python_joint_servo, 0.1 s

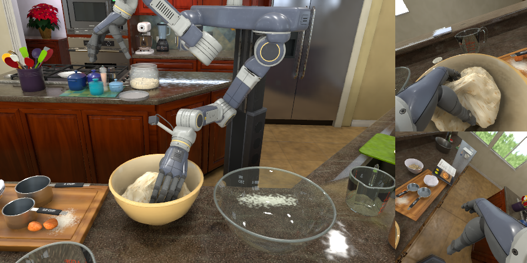R joints -56 92 49 80 -91 -99 21, 531 -98 1328, 0 14 -99, 71 -70 -10, 96, tips 15 -12 123, 21 106 124, 4 106 125, -13 107 122, -28 104 102. L joints -55 32 70 90 -36 -51 37, 594 216 997, 38 -17 -91, -66 -73 -14, 96, tips 16 16 122, 21 -107 124, 4 -104 125, -12 -107 122, -28 -105 102. Torso joints 730. Camera 982 764 1479, -65 -65 -40, -71 70 2
right.servo_j([-0.980, 1.608, 0.862, 1.400, -1.593, -1.730, 0.361])
right.gripper.move(0.096)
right.move_thumb(0.015, -0.012, 0.123)
right.move_index(0.021, 0.106, 0.124)
right.move_middle(0.004, 0.106, 0.125)
right.move_ring(-0.013, 0.107, 0.122)
right.move_little(-0.028, 0.104, 0.102)
left.servo_j([-0.951, 0.566, 1.224, 1.573, -0.629, -0.883, 0.647])
left.gripper.move(0.096)
left.move_thumb(0.016, 0.016, 0.122)
left.move_index(0.021, -0.107, 0.124)
left.move_middle(0.004, -0.104, 0.125)
left.move_ring(-0.012, -0.107, 0.122)
left.move_little(-0.028, -0.105, 0.102)
torso.move(0.730)

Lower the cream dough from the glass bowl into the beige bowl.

right.servo_j([-0.984, 1.609, 0.858, 1.406, -1.595, -1.733, 0.358])
left.servo_j([-0.956, 0.556, 1.229, 1.567, -0.629, -0.875, 0.656])
left.move_thumb(0.016, 0.021, 0.120)
left.move_index(0.021, -0.115, 0.121)
left.move_middle(0.004, -0.107, 0.125)
left.move_ring(-0.012, -0.108, 0.121)
left.move_little(-0.028, -0.106, 0.102)
